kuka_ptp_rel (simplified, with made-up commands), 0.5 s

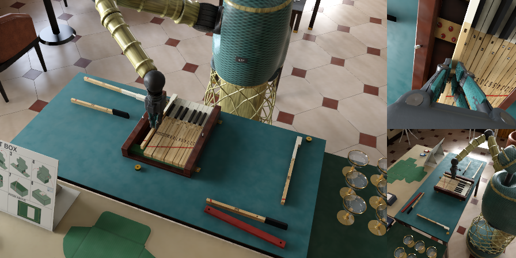R joints 132 54 37 124 -81 -63 61, 617 -295 899, 5 -1 -100, 7 100 -1, 11. Torso joints 587. Base. Camera 1642 158 2050, -66 -18 -73, -28 96 2

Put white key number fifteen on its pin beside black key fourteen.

PTP_REL {A1 -0.77, A2 -0.34, A3 -0.56, A4 -0.05, A5 -0.84, A6 1.06, A7 0.42}
GRIP(0.0)
